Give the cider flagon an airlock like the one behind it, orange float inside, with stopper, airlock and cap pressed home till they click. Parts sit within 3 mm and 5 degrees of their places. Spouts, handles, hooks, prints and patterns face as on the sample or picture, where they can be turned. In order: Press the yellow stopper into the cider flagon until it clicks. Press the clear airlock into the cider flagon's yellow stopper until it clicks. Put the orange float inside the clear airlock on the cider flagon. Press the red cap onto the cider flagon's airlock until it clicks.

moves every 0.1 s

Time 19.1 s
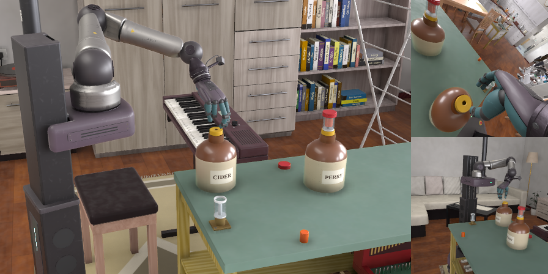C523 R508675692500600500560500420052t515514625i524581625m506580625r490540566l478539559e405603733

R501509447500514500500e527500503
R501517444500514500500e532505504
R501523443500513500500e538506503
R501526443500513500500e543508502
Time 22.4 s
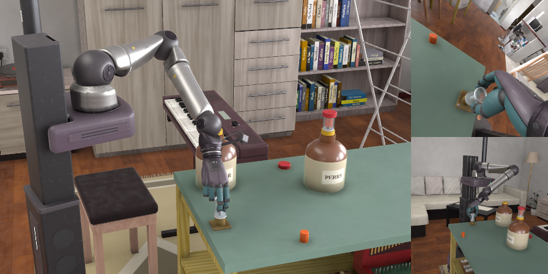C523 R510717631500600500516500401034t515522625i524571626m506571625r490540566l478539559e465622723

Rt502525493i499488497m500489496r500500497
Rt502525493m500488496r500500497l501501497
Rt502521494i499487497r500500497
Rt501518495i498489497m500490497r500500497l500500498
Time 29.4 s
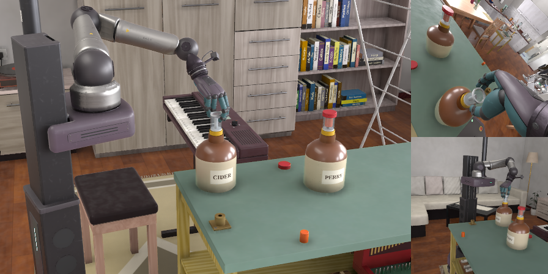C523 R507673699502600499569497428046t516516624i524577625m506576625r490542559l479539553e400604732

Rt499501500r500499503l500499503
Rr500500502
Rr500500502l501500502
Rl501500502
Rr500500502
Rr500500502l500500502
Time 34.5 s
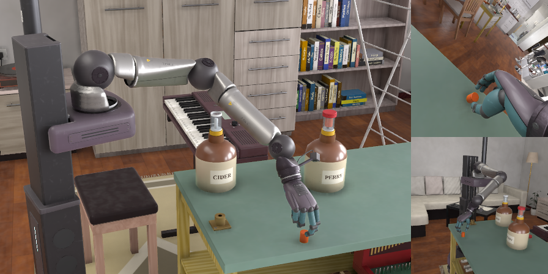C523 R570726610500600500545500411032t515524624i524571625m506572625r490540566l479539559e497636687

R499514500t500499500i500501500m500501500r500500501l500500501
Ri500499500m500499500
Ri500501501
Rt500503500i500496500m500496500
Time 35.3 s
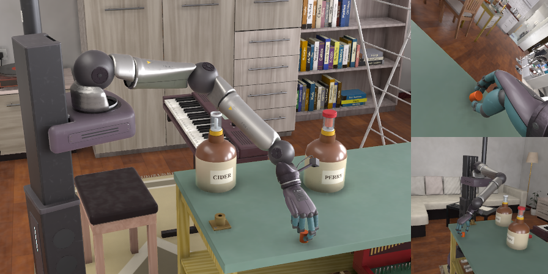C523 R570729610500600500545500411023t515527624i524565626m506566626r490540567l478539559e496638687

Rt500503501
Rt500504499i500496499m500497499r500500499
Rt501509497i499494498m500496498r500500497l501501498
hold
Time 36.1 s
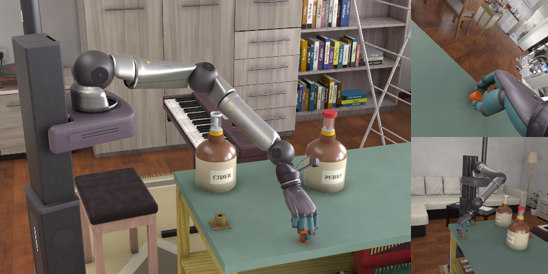C523 R570729610500600500545500411018t515529624i524562626m507562625r490540562l479540556e496638687

Rt501507498i499495498m500497499r500500497l500500498
R499500499t501508498l500501498
R499496499t501513497i499493498m499495498r500501498l500501498
R499490499t501515496i499492498r500501498l500501498
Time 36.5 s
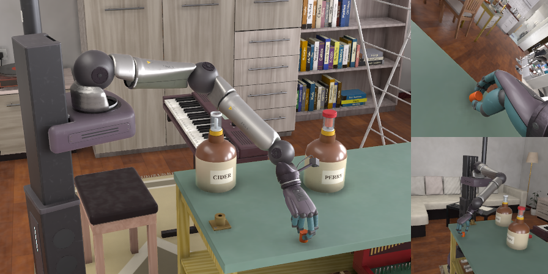C523 R570729610500600500545500411018t515529624i524562625m506562625r490540559l478541553e497638687

R500479500
R500469501m500494498r499501498l500501499e499477509
R499457500e499470510
R499448501e497464512
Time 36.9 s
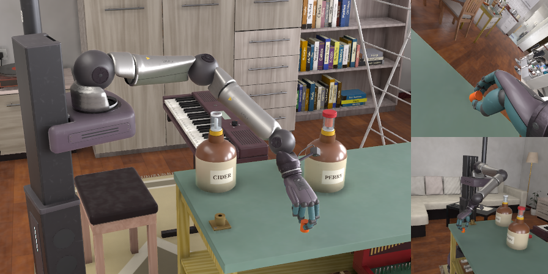C523 R570718610500600500545500411017t515530624i524562626m506562625r490542557l478542551e496631689

R498441502r500502499e497458512
R496439504e493458513
R493438509500499500500e489457516
R489441514e485458518
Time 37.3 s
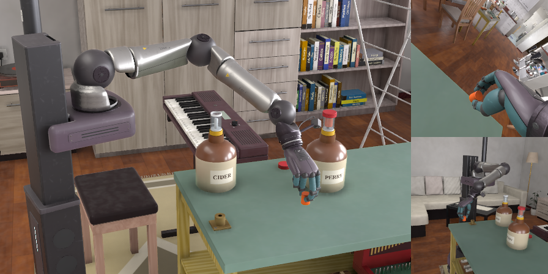C523 R569696611500600500545500411017t515530624i524562626m506562625r490543556l478542551e494616694

R484443521500498501500e479457522
R480448527500497501500e473463527
R475454534500496500500
R472461539500496500500
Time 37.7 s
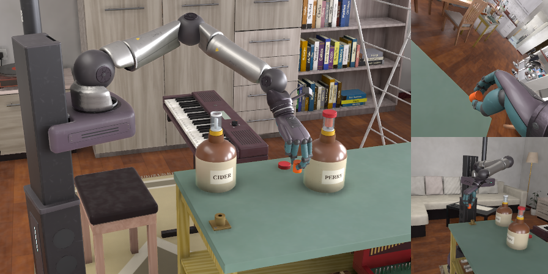C523 R562676621500600500548500412017t515530624i524562626m506562625r490543556l478542551e485602703

R468470544500496500500
R466476547500496501500e453480534
R464482550500495501500e449484533
R464486550500495501500e446489532
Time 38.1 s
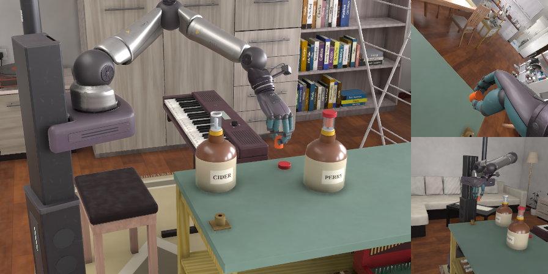C523 R550666638500600499553500415017t515530624i524562626m506562625r490543556l478542551e468594716

R464489551501495500500e444492529
R464491551501495500500
R463491551500495500500
R463491551500495501500
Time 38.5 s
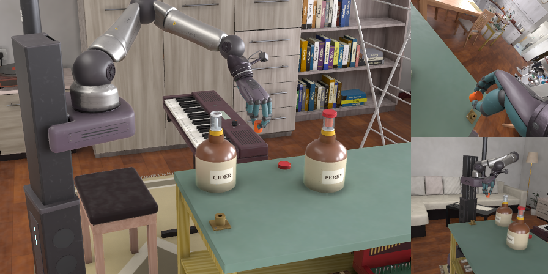C523 R537661658501600500558499419017t515530624i524562626m506562625r490543556l478542551e446592726

R463491551500495501500e438501515
R464491551500495501500e438504511
R464492551500495500500e437507508
R464493550501495500500e440506503
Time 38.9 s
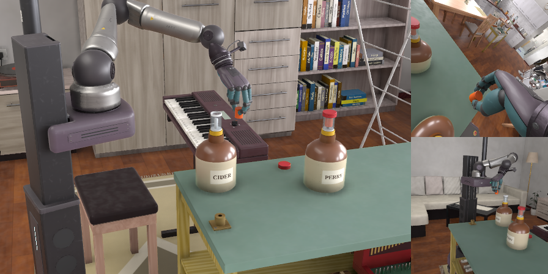C523 R523658677500600499564499423017t515530624i524562626m506562625r490543556l478542551e423593731

R466495548501495500500e445507500
R468497544500496501500e451507497
R473500537500496501500e460507496
R479503529
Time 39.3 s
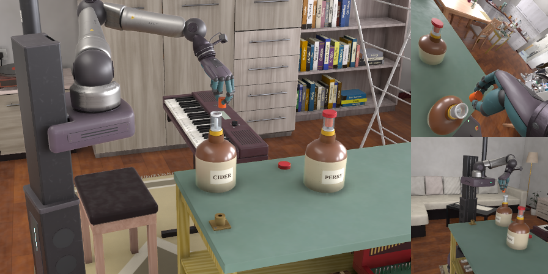C523 R511656694500600499568499427017t515530624i524562626m506562625r490543556l478542551e404597731

R486504518501498500500
R492505510
hold
R499502500
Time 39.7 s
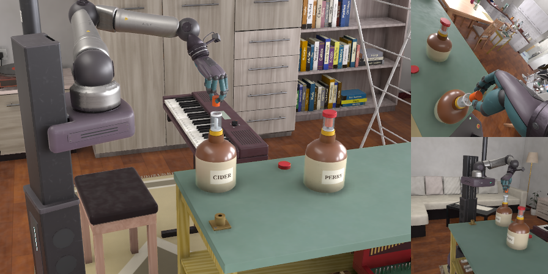C523 R507657700500600500569500428017t515530624i524562626m506562625r490543556l478542551e399598730

hold
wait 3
R500501497
hold
hold
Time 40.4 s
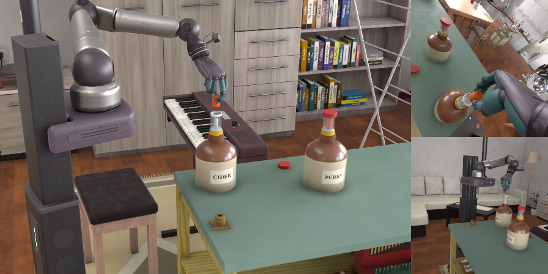C523 R507658700500600500569500428017t515530624i524562626m506562625r490543556l478542551e399598730

hold
R500508498499500500500
R500515498499500499500
R500519498499500499500
R499519499
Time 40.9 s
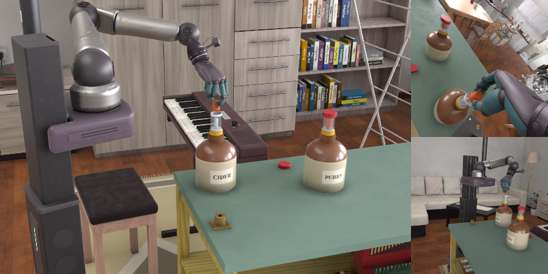C523 R508662699501600499569499428017t515530624i524562626m506562625r490543556l478542551e399600731

R499518499t500513496i498491497
R499516498
R500510498
hold
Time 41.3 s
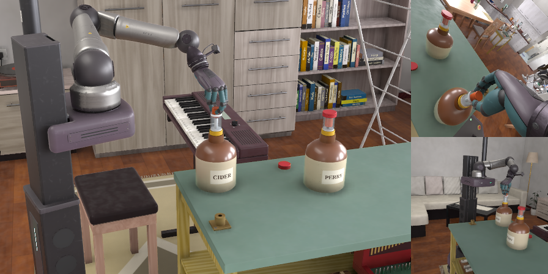C523 R507667699501600499569498428017t515529624i523562625m506562625r490543556l478542551e399603731

hold
hold
Rt501507499i500496499m500497499
Rt501500500i500499500m500499500
Rt500498500i500502500m500502500
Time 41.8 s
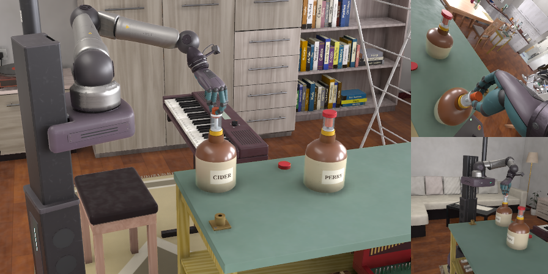C523 R507667699501600499569498428019t515527624i524562625m506562625r490543556l478542551e399603731

Rt500496500i500505500m500505500
Rt500494500i500509500m500509500r500499502l500499501
Rt500495500i500508500r500500504l501497503
Rt500498500i500504500r500499504l500499503
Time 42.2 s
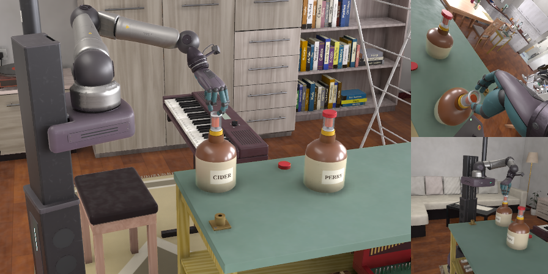C523 R507667699501600499569498428033t515522624i524571625m506570625r490543559l478540553e399603731

Rr500497504l501499505
Rt500501500r500497504
Rr500499504l501499504
Rr500501503
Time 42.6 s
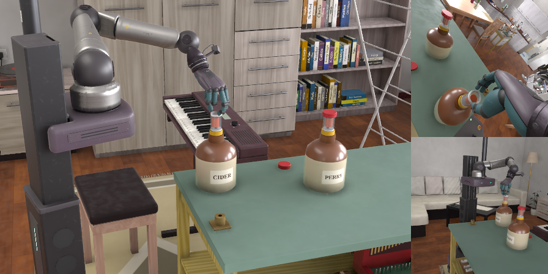C523 R507667699501600499569498428033t515523624i524571625m506571625r490540564l479539558e399603731

Rr500500502
Rr500500502l500500501
hold
R499499499499500499500
R499496499498500497500
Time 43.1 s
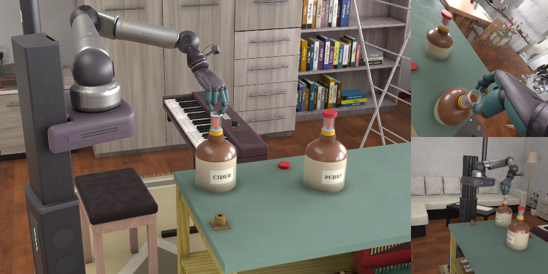C523 R507667699502600498569497428033t515523624i524571625m506571625r490540566l479539560e399603731

R498493499497500494500e484515499
R498493499495500491500e480522498
R497495500494500489500e475529497
R497497500493500488500
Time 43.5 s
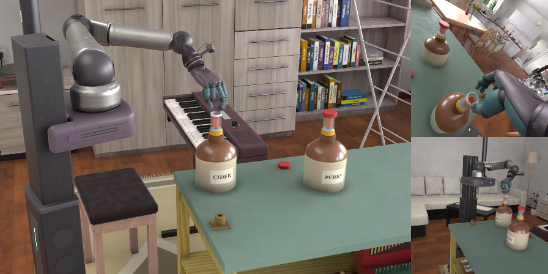C523 R507664699513599492568485428033t515523624i524571625m506571625r490540566l479539560e393610731

R497498499493500489500
R498499499495500491500
R499500499497500495500
hold
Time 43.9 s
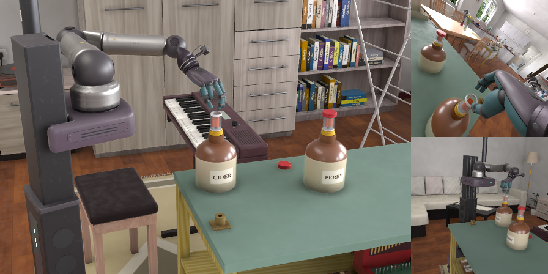C523 R507664699523596486566474430033t515523624i524571625m506571625r490540566l479539560e386620729

hold
hold
Rt505502500i500504500m500501500
Rt529516497i502523500m500513503r500499505l500500501
Rt548536485i503547492m500541502r498509534l499500516
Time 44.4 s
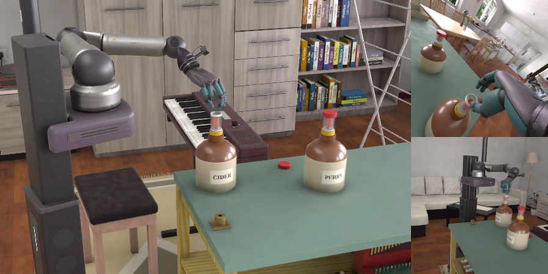C523 R507664699523596485566474430035t524526625i524578626m506574626r490540567l479539560e386620729

Rt546553469i502556481m499559492r493551554l492521540
Rt519560457i501544476m498560478r493595531l483565536
Rt495548463i500524482m498537480r494588501l481580509
Rt487528478i500510491r499550482l486556489
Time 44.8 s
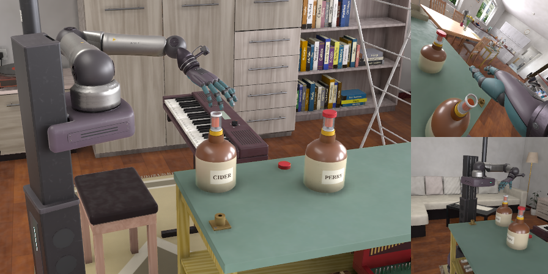C523 R507664699523596485566474430033t568592582i526637604m505643611r483624614l462597603e386620729

Rt493509493i499500501m500503498
Rt497494505i493478517m499479513r501495504l499501498
Rt493479513i490445527m499432515r502457516l503479512
Rt482465513i493423520m501404481r506414497l511443509
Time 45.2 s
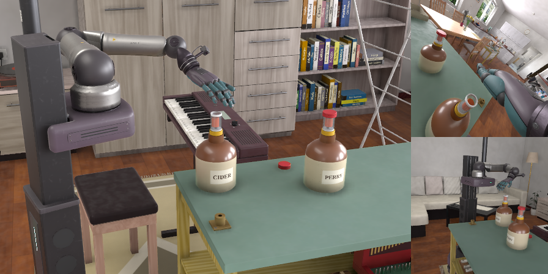C523 R507664699523596485566474430008t557594582i520616619m503619623r483624614l459612595e386620729

Rt471456502i498432506m503424454r507416460l518427479
Rt471463493m502466454r504450451l515446461
Rt481476494i500488498m501494478r502487468l510480465
Rt490489498m500499493
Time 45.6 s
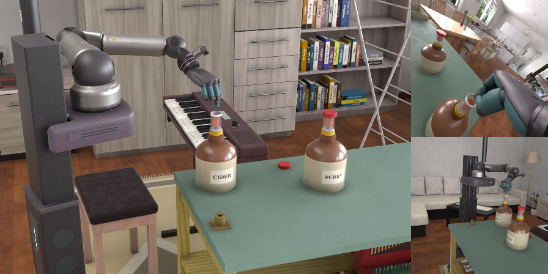C523 R507664699523596485566474430000t526548583i517552626m506544577r490540573l477538567e386620729

Rt497497498i500498499r500500494l501499494
R499505498500500499500t498498499i500496499m500500499r500500495l500500496
R498512498
R498518498t499500499l500501498
